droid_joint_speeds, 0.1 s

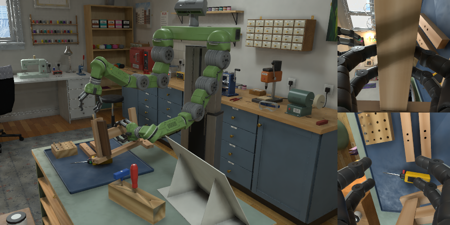R joints 8 11 71 39 114 139 -36, 606 -321 288, 16 -23 -96, -84 48 -26, 62, tips 19 -39 146, 18 39 147, -18 39 147, -18 -38 147. L joints -9 31 -3 58 -130 101 57, 561 -132 187, -6 -98 -16, -1 16 -99, 42, tips 17 31 144, 18 -27 144, -18 -27 144, -18 31 145. Torso joints 794. Base. Camera 1688 1002 747, -78 -56 -28, -58 81 2

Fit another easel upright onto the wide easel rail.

[0.26, -0.57, -0.01, 0.57, -0.20, 0.24, 1.07, 0.51, 0.000, 0.000, 0.000, 0.000, 0.000, 0.000, 0.000, 0.000, 0.000, 0.000, 0.000, 0.000, 0.00, 0.00, 0.00, -0.01, 0.00, 0.00, -0.01, 0.78, 0.000, 0.000, 0.000, 0.000, 0.000, 0.000, 0.000, 0.000, 0.000, 0.000, 0.000, 0.000, 0.000, 0.000, 0.000, 0.00]
